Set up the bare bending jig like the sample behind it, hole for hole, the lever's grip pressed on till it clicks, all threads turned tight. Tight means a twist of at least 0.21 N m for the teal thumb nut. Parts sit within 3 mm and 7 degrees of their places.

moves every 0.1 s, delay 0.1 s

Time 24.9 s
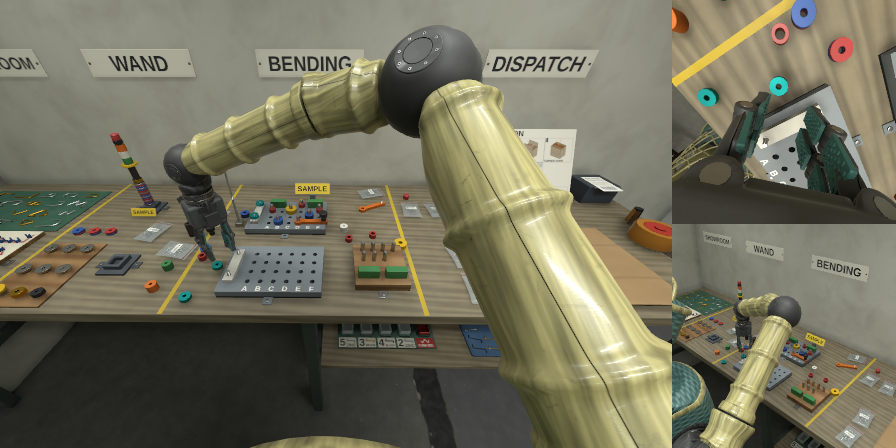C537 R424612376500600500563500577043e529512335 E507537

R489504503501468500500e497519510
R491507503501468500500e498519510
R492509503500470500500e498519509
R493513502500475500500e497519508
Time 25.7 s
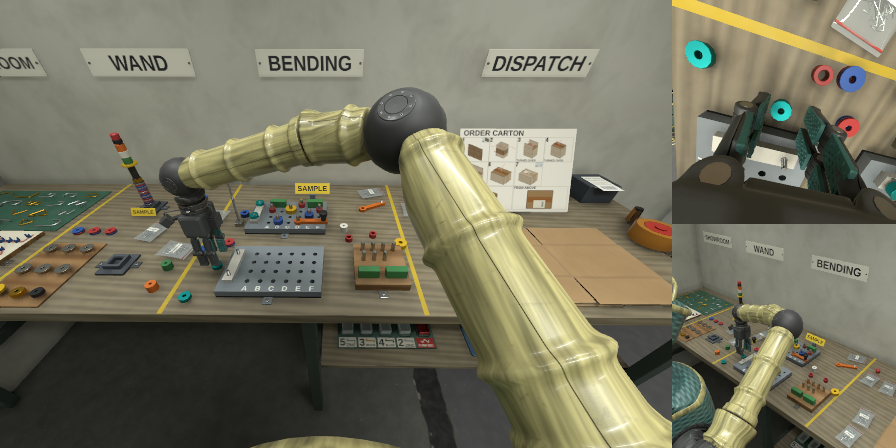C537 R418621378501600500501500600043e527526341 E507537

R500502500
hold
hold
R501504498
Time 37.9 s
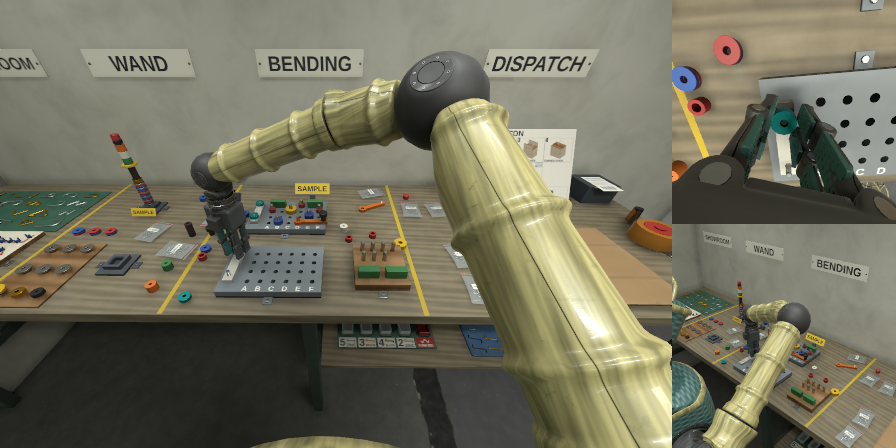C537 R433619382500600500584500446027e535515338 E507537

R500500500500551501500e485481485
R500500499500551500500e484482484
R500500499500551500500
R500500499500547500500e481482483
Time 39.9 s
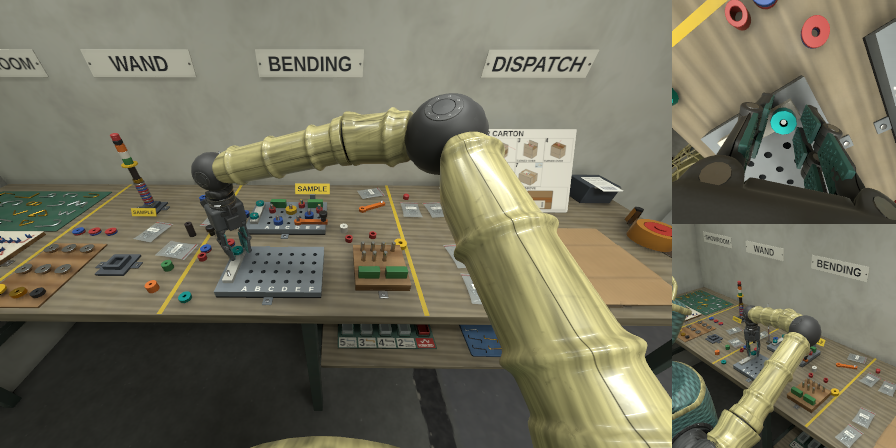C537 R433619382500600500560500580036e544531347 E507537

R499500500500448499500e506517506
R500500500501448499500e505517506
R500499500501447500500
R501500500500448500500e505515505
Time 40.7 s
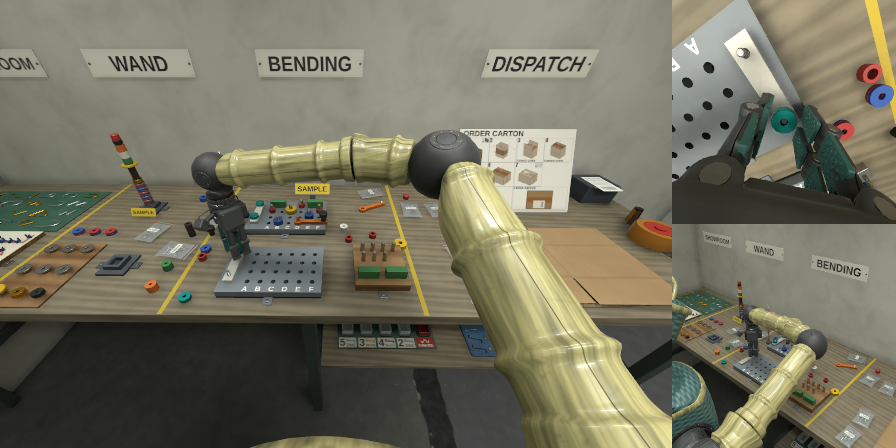C537 R433619382500600500419500558036e548545352 E507537

R500500501500450500500e503512503
R500500500501450500500
R500500500501450500500e502512503
R500499499500450499500
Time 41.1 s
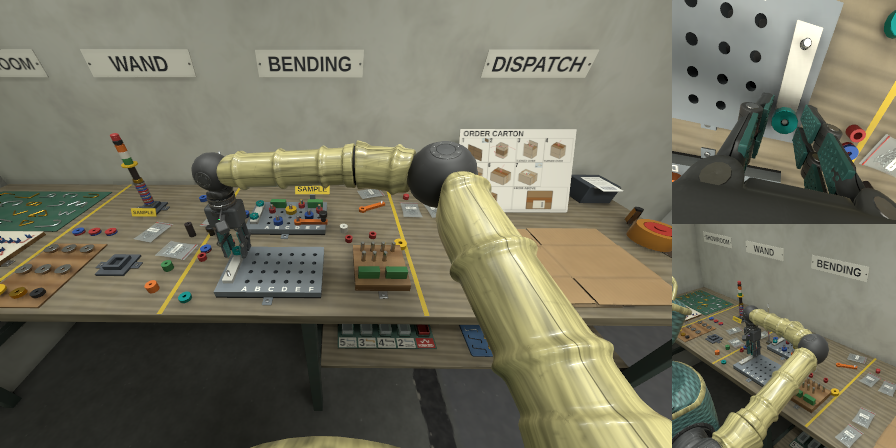C537 R433619382500600500400500496036e549548352 E507537

R500500500500463500500e500509502
R500500500500484500500
hold
hold
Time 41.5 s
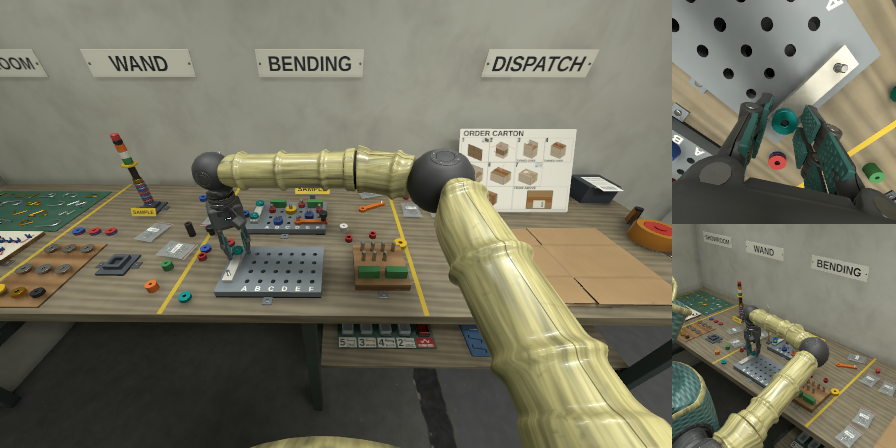C537 R433619382500600500411500454036e550552353 E507537

R499500500500504500487
R500500500500521500500e499495499
R500499500500540500500e499491498
R501500500500549500500e499490498
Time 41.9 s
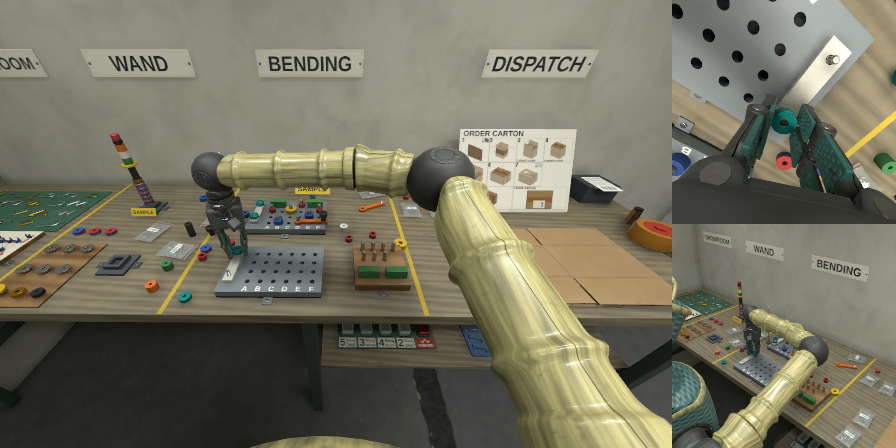C537 R433619382500600500401500484027e549550353 E507537

R500500500500550500500e499489497
R500500500500550500494e499489497
R500500500500551501500
R500500500500551501500e499488497
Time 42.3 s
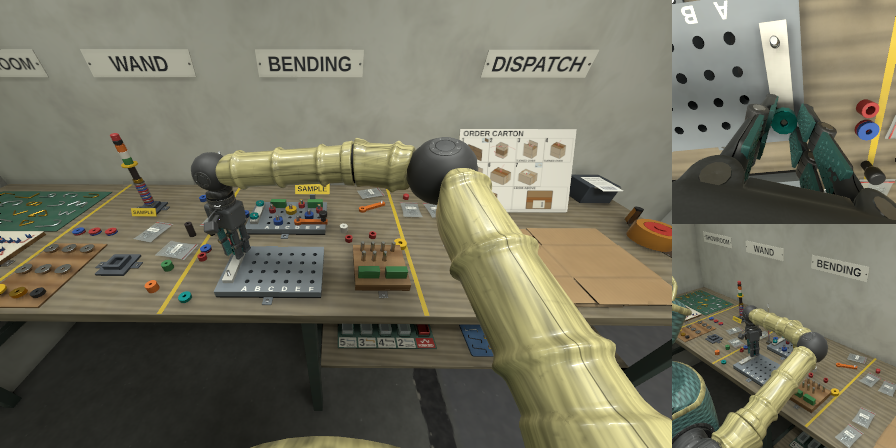C537 R433619382500600500418500557026e548544351 E507537

R500500500500550500500
R500500500500551500500e497487496
R500500500500552500500
R500500500500552500500e496486495
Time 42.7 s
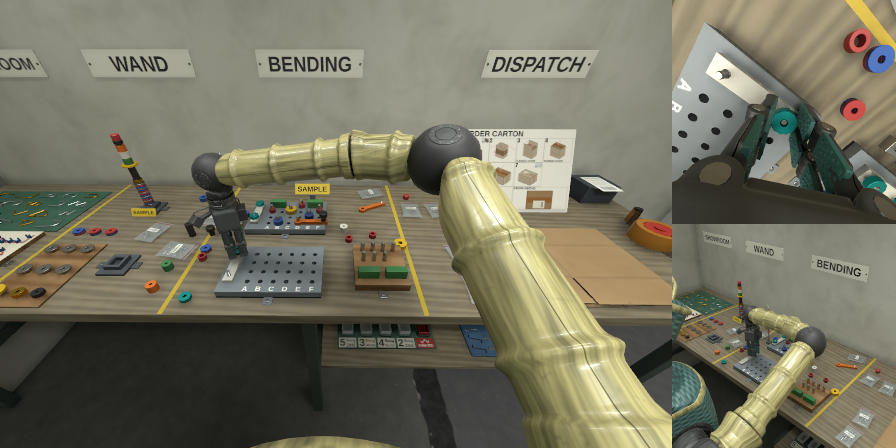C537 R433619382500600500482500598026e546538350 E507537

R500500500500552501500
R500500500500553501500e496484494
R500500500500553500500e494484494
R500500500500553500500e493483493
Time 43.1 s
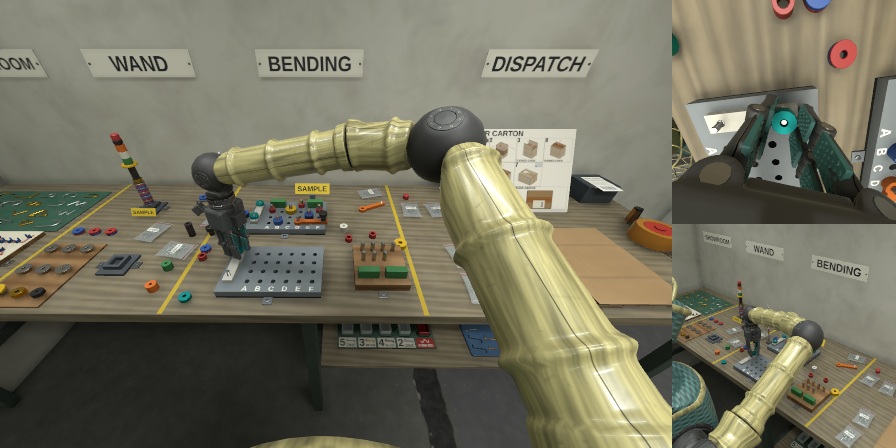C537 R433619382500600500550500586026e545533348 E507537

R500500500500553500500
R500500500500552500500e491482491
R500500500500552500500
R500500500500552501500e490481490
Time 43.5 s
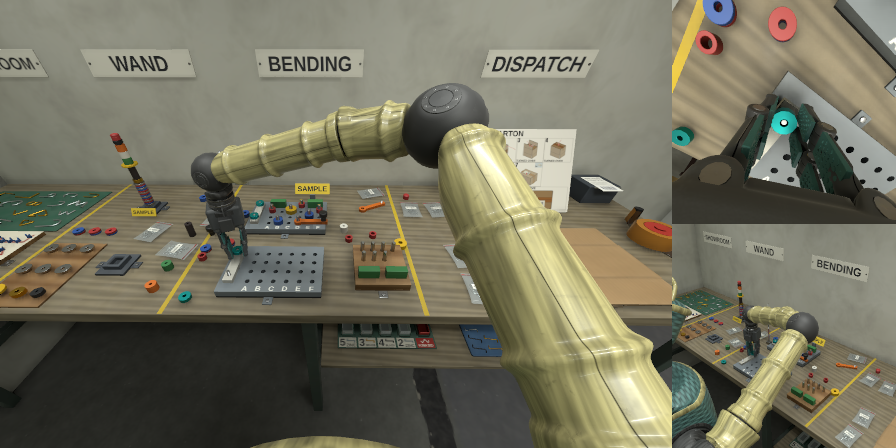C537 R433619382500600500597500524026e542525344 E507537

R500500500500553501500
R500500500500553501500e488481489
R500501500500553500500
R500501500500553500500e485480486
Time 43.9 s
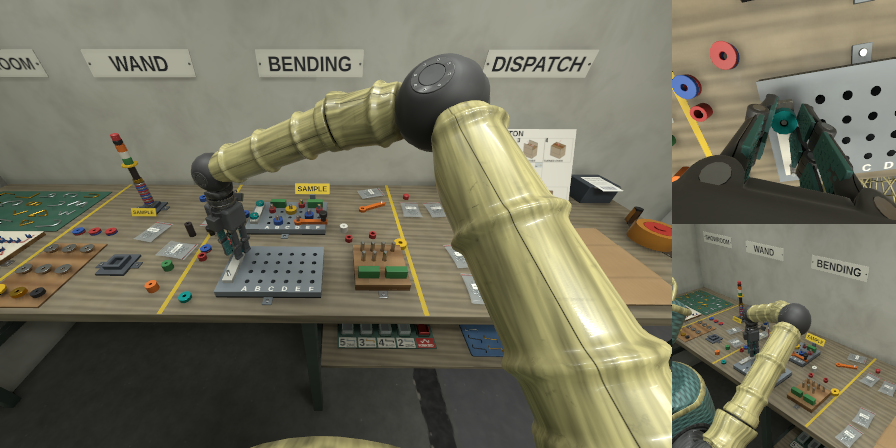C537 R433619382500600500584500446026e537517339 E507537

R500501499500553500500
R500501499500552500500e483480483
R500501499500552500500
R500501499500539500500e485487487
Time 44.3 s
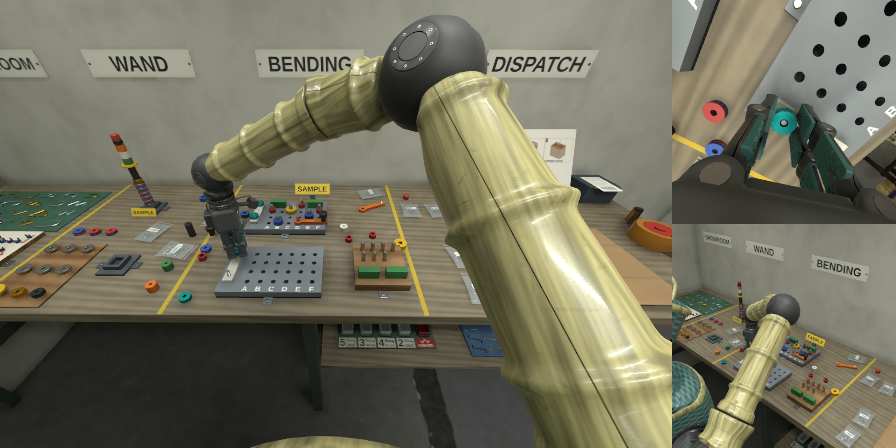C537 R433619382500600500510500400026e527506330 E507537

R500501499500517500510
R500501499500490500509
R500500500501465500500e513512512
R500499500501452500500
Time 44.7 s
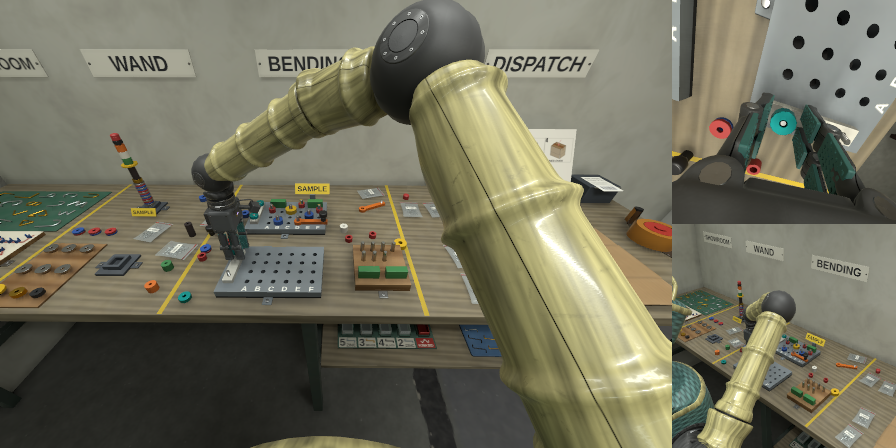C537 R433619382500600500519500402035e529507332 E507537

R501500501500449500500e518520517
R500500500500449499500e517522517
R500500500500449499500
R500500500500449500500e514520513
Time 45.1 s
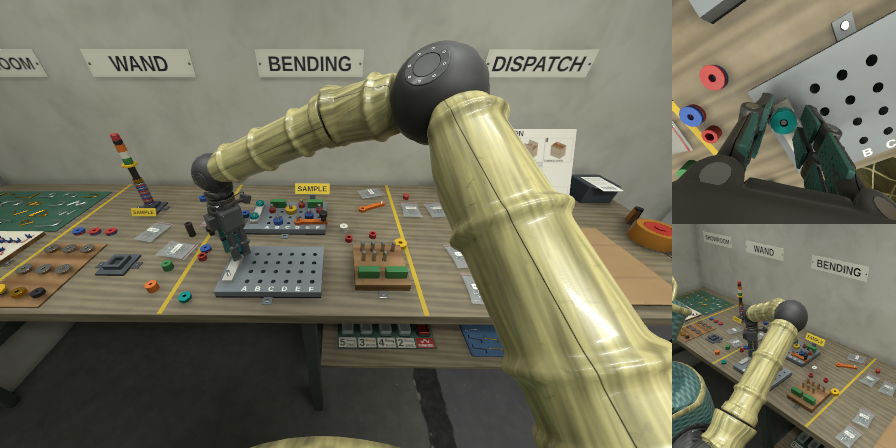C537 R433619382500600500577500437035e534514337 E507537

R500500500500449500500e514521513
R500500500500449500500e513520512
R500499500500449500500e511519511
R500500499501449500500e510519510
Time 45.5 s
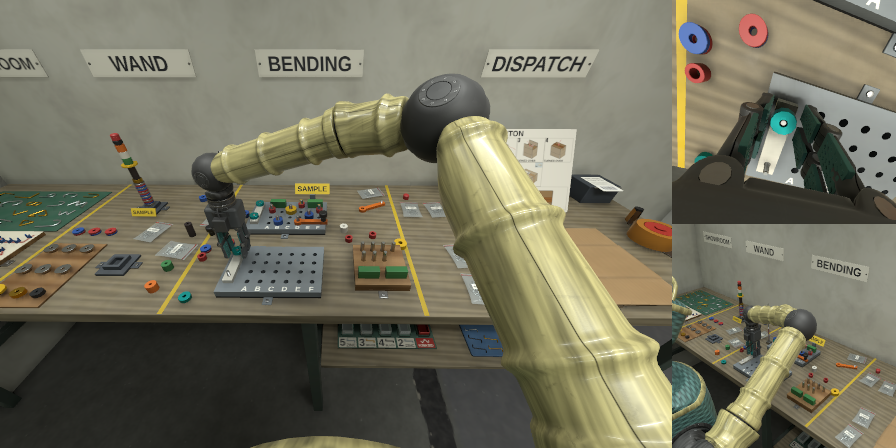C537 R433619382500600500599500510035e540522343 E507537

R500500500501449500500
R500500500500449499500e507519508
R499500500500449499500
R500501500500449500500e506518507
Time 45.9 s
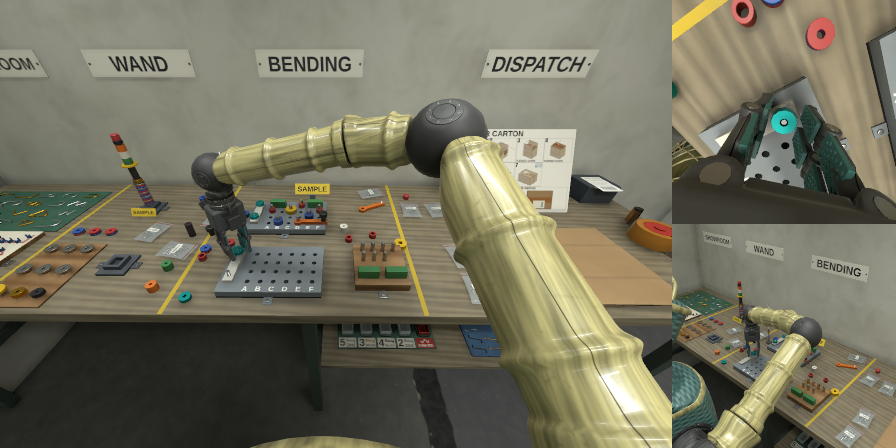C537 R433619382500600500555500583035e545532347 E507537

R500500500500449500500e507518507
R501500500501449500500e505516506
R500500500501449500500e504514505
R500500499500449499500e503516505
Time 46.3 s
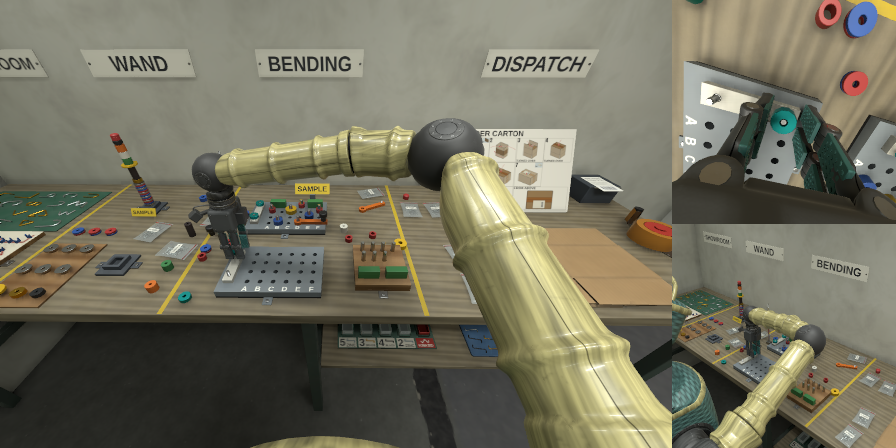C537 R433619382500600500480500598035e547539350 E507537

R500500500500449499500
R500500500500448500500e503514504
R500500500500449500500
R500500500501449500500e502511503
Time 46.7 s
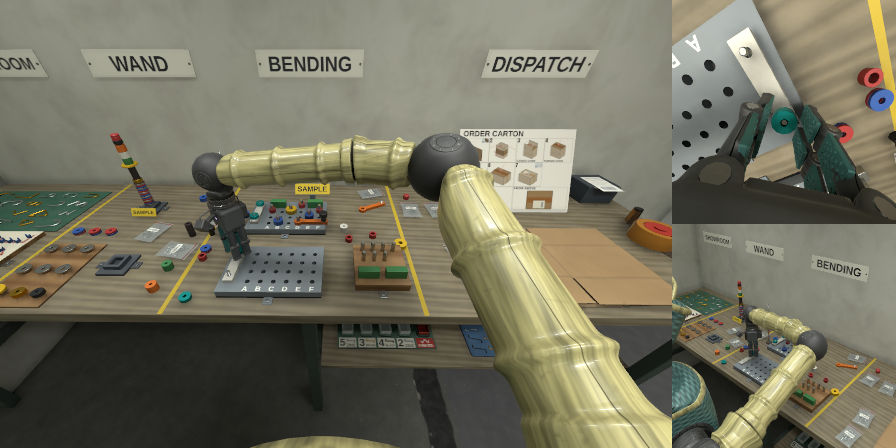C537 R433619382500600500417500555035e548545352 E507537

R499500500501450500500e502512503
R500500500500463500500
R501500500500484500500
R500500499500496500500
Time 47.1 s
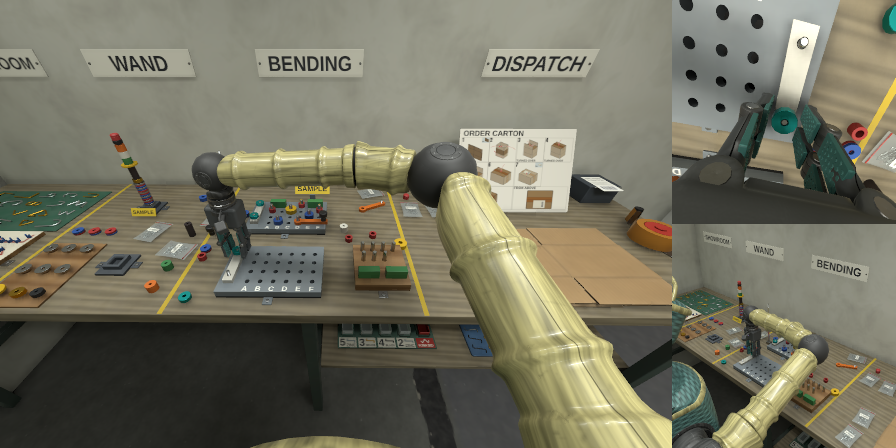C537 R433619382500600500400500505035e549548352 E507537

hold
R500500500500501500487
R500500500500514500500e499499500
R500499500500534500500e498495499
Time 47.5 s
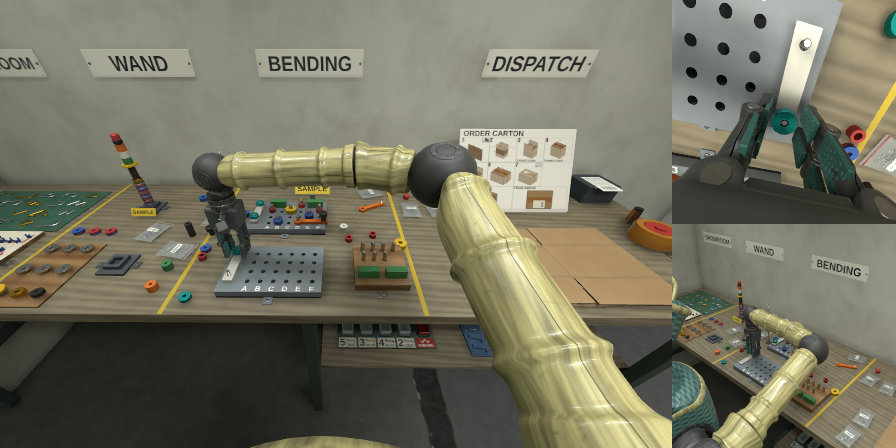C537 R433619382500600500400500508028e549548352 E507537

R500500500500547500500
R500500500500551500500e497488497
R500500500500551500494
R500500500500551500500e497487496
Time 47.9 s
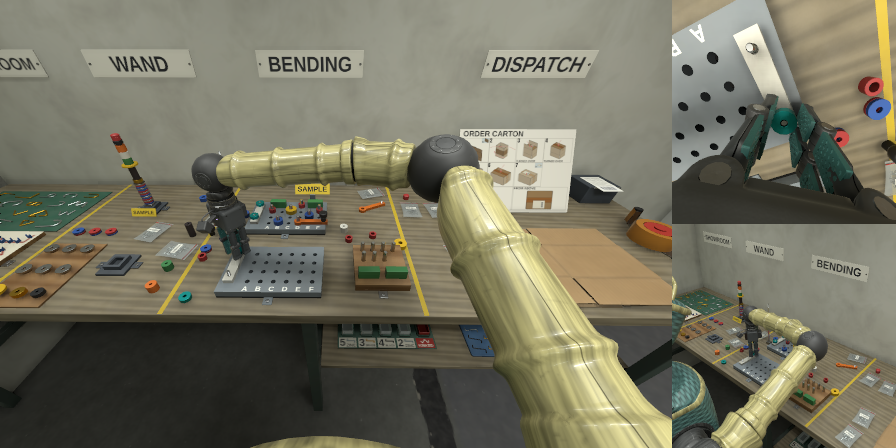C537 R433620382500600500429500571026e548545352 E507537

R500500500500551500500e497488496
R500500500500552500500e496488496
R500500500500552500500
R500500500500551501500e496484495
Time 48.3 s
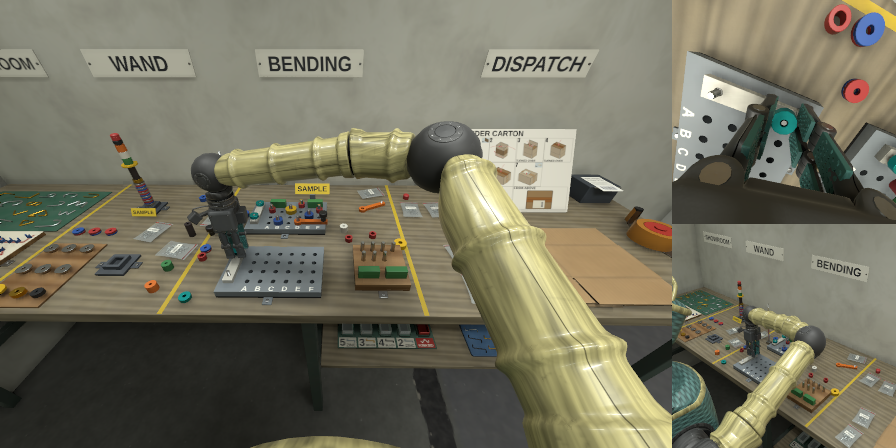C537 R433619382500600500500500600026e547539350 E507537

R500500500500551500500
R500500500500552500500e494485494
R500500500500552500500
R500500500500551501500e493482492
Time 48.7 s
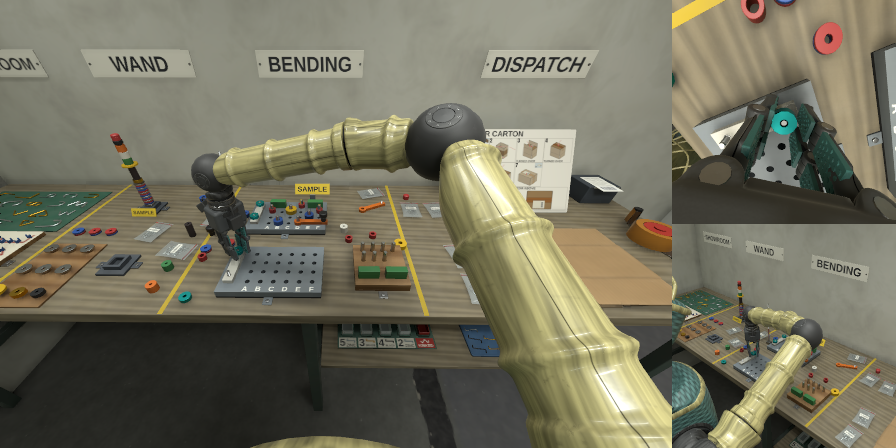C537 R433619382500600500571500571026e545532347 E507537

R500500500500551501500e493482492
R500500500500551500500e491482491
R500500500500551500500
R500500500500551500500e490481489
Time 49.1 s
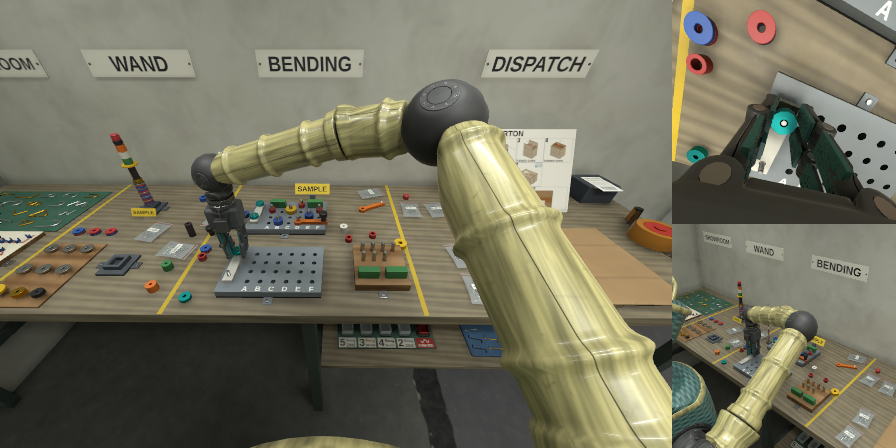C537 R433619382500600500600500500026e541524344 E507537

R500500500500551500500
R500500500500552501500e487481488
R500501499500551500500
R500501499500551500500e485481486
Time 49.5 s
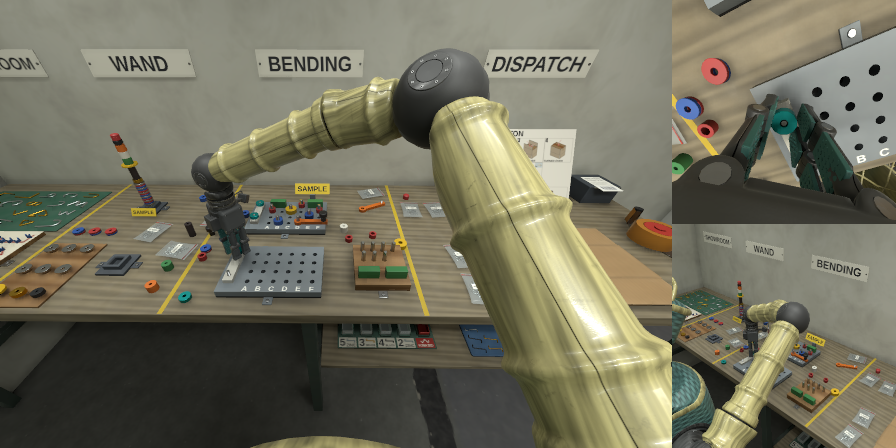C537 R433619382500600500571500429026e536516338 E507537

R500501499500551500500
R500501499500551500500e481481483
R500501499500538500500
R500501499500516500510
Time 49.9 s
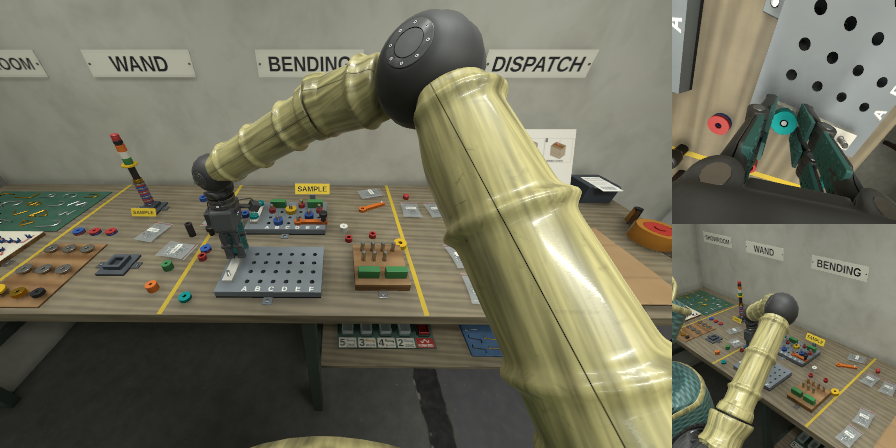C537 R433619382500600500498500400026e527506331 E507537

R500501499500490500509
R500500500501465499500e513513513
R500499500501452499500
R500500501500449500500e519521517
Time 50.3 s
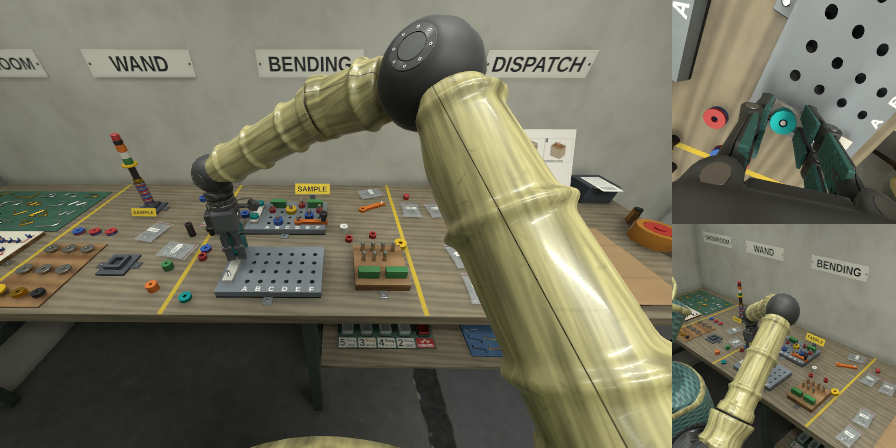C537 R433620382500600500538500408035e531510334 E507537

R500500500500448500500
R501500500500448500500e516520514
R500499500500449500500e514521514
R500500500500449500500e513522513
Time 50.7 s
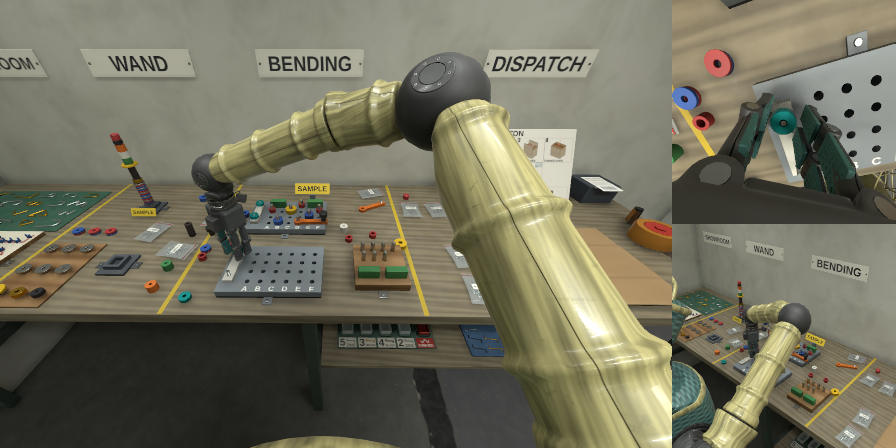C537 R433619382500600500589500454035e537516339 E507537

R500500500500449499500e511520511
R500500500500449499500
R500500500500449500500e510518509
R500500500500448500500e509521510
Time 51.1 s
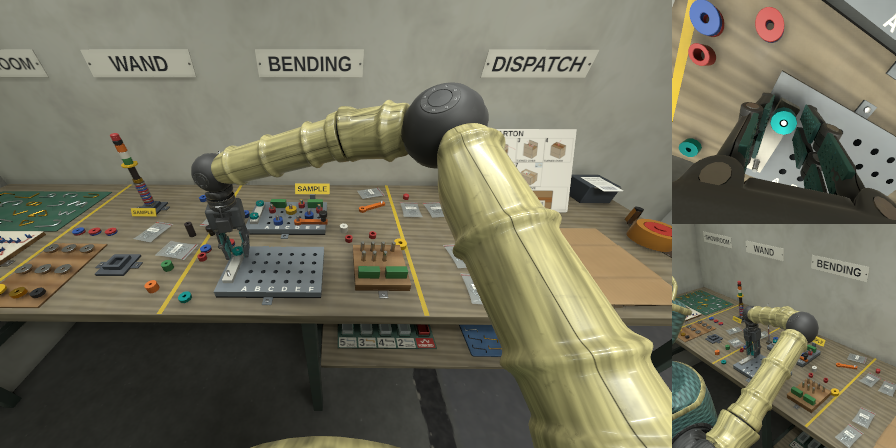C537 R433619382500600500592500539035e543527345 E507537

R500500500501449500500
R499500500501449500500e506517507
R500500499500449499500
R501501500500449499500e505517506
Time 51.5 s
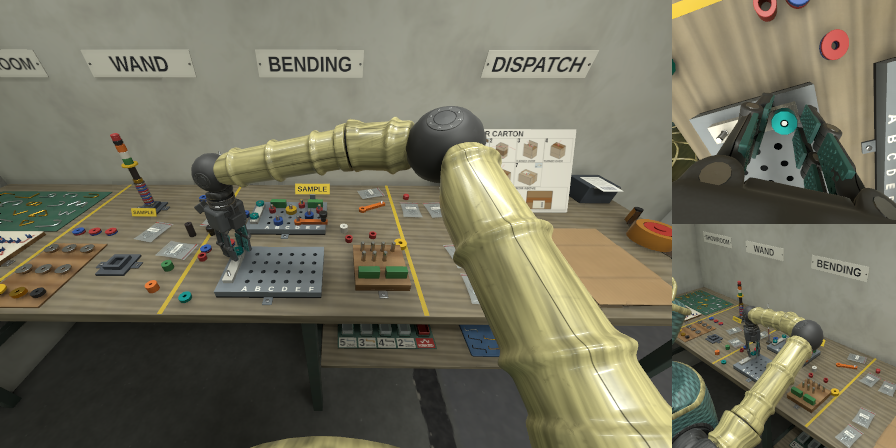C537 R433620382500600500537500593035e546535348 E507537

R500499500500449500500e506517506
R500500500500448500500e505517506
R500500500500449500500
R500500500501449500500e503513504
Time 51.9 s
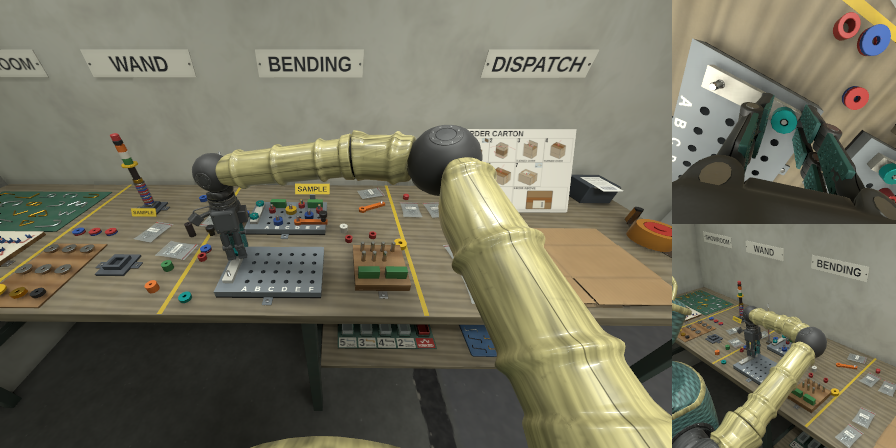C537 R433620382500600500461500592035e548542351 E507537

R499500500501449500500e503515504
R500500500500449499500e502513503
R500500500500449499500e502513503
R500500499500448500500
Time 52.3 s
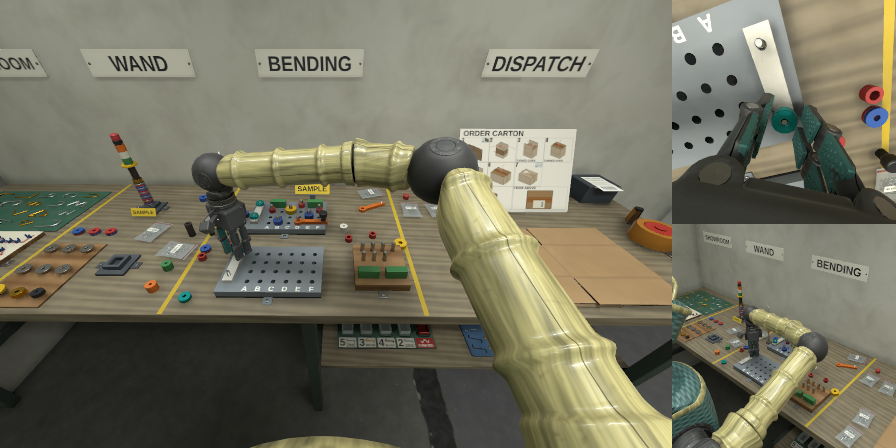C537 R433619382500600500412500547035e549546352 E507537

R500500500500462500500e501508502
R500500500500484500500
hold
hold
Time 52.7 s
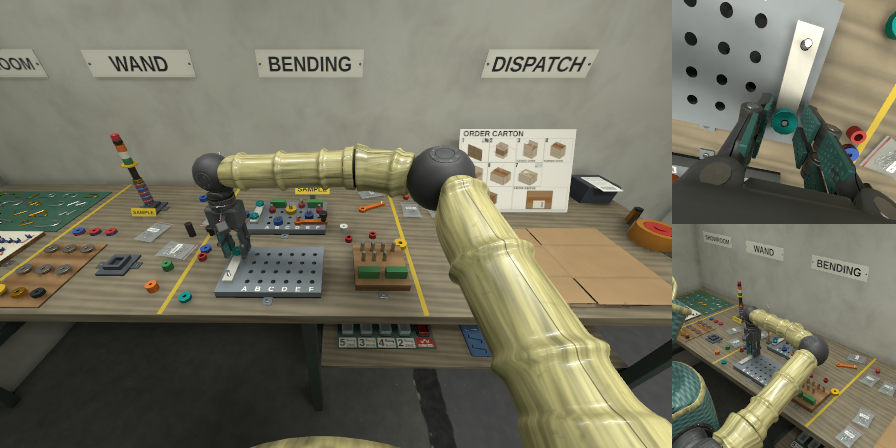C537 R433620382500600500400500504035e549550353 E507537

R500499500500522500487
R500500500500543500500e497491498
R500500499500550500500
R500500500500551500500e498489497
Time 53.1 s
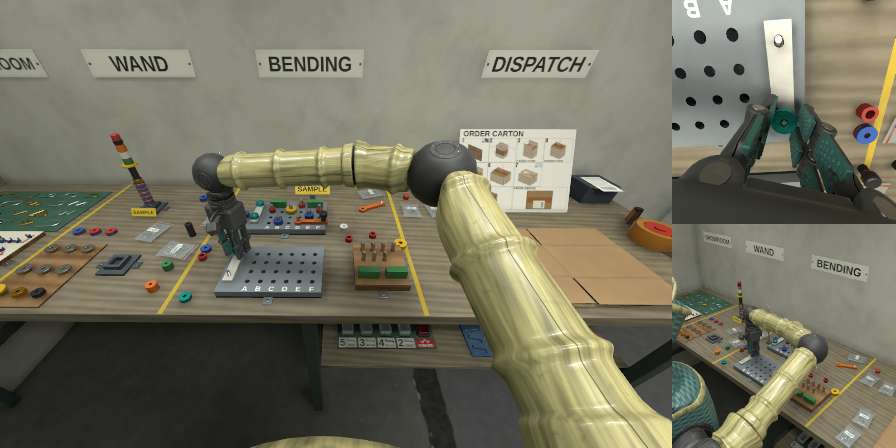C537 R433619382500600500415500553027e549546352 E507537

R500500500500552500500
R500500500500552500494e497487496
R500500500500551500500e497487496
R500500500500551500500e496487496
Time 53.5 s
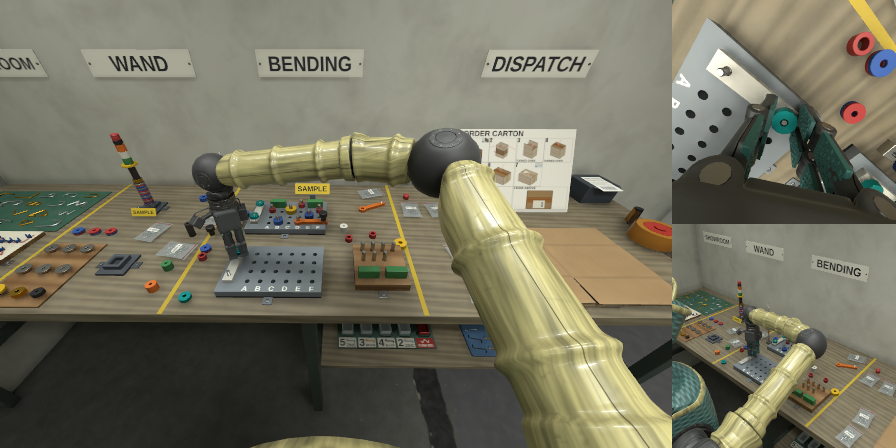C537 R433619382500600500478500598027e547540350 E507537

R500500500500551500500
R500500500500552500500e494485495
R500500500500551500500
R500500500500551500500e494484494
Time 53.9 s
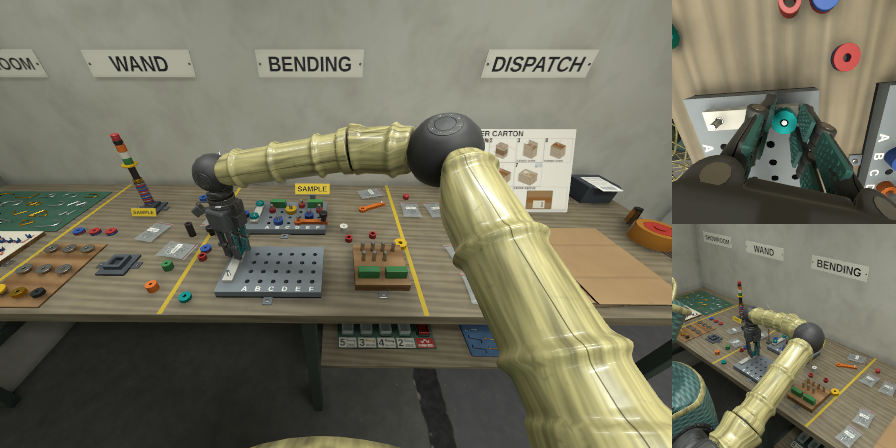C537 R433620382500600500553500585027e545534348 E507537

R500500500500552500500
R500501500500551500500e492484493
R500501500500551500500
R500501500500552500500e491482491
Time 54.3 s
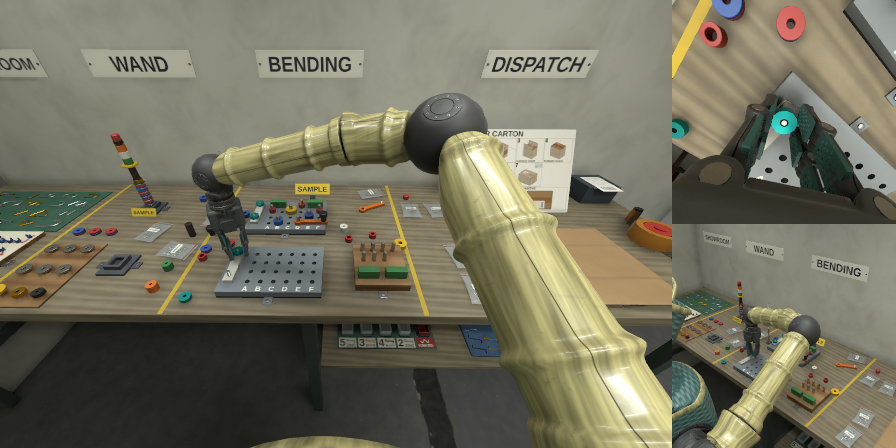C537 R433620382500600500595500532027e543528346 E507537

R500501500500551500500
R500501500500551500500e490481489
R500501500500551500500
R500501500500551500500e487480487
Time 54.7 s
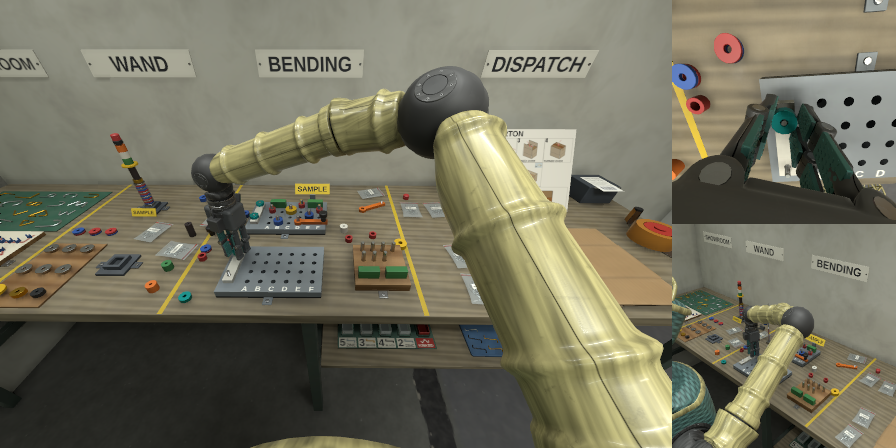C537 R433620382500600500589500455027e538520341 E507537

R500501500500551500500e487481487
R500501500500552500500e485480485
R500501499500551500500e483480484
R500501499500547500500
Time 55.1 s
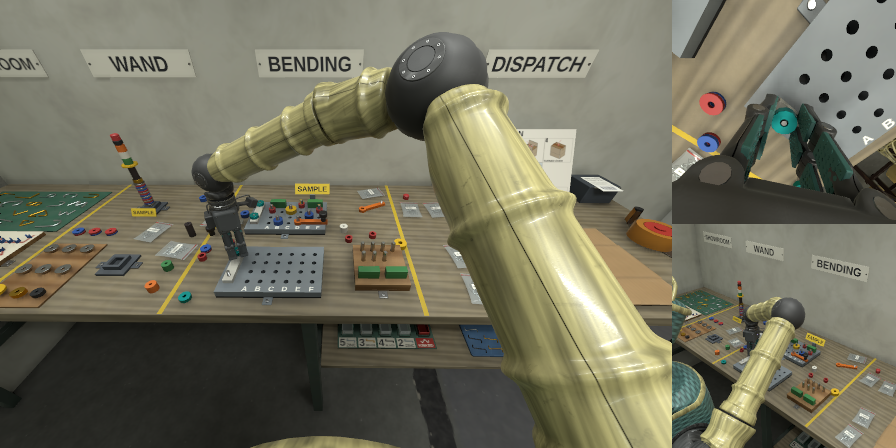C537 R433619382500600500531500405027e532512336 E507537

R500501499500529499500e488489490
R501501499500507499510
R501501499500480500509
R500501499501458500500e515516513
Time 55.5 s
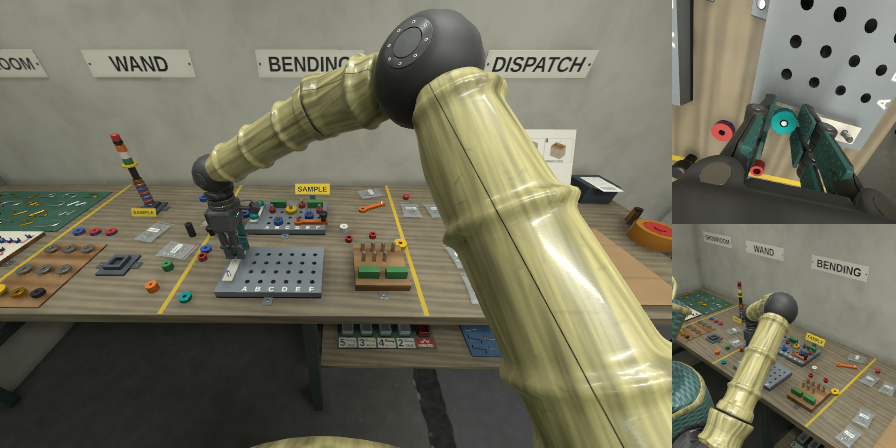C537 R433620382500600500510500401036e529508332 E507537

R500500500501450500500
R500500501500449499500e516521516
R500499500500448499500
R500500500500449500500e514521514
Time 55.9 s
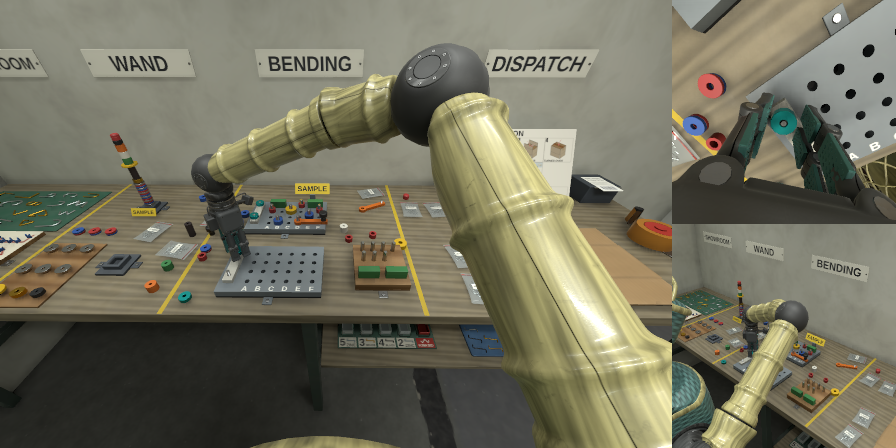C537 R433620382500600500577500437036e536516339 E507537

R500500500500450500500
R500500500500449500500e512520511
R499499500500449499500e511521511
R500500500500449499500
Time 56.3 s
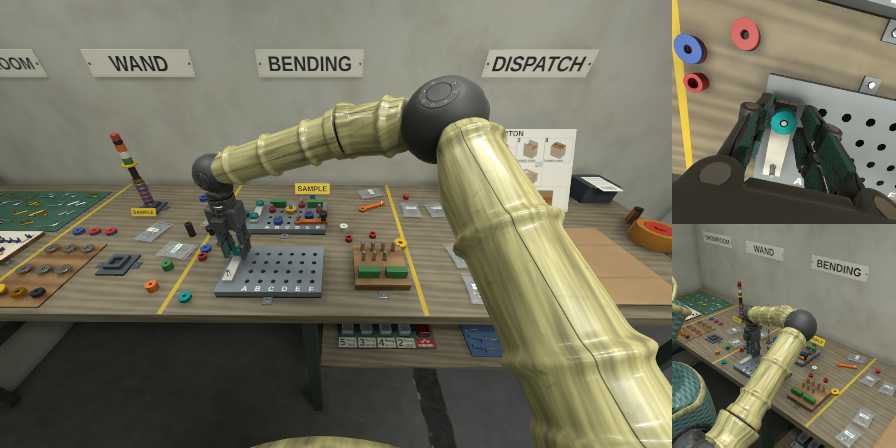C537 R433620382500600500600500500036e540523343 E507537

R500500500500448500500e509519509
R500500499500449500500
R500501500500449500500e507518507
R500500500501449500500e507518507
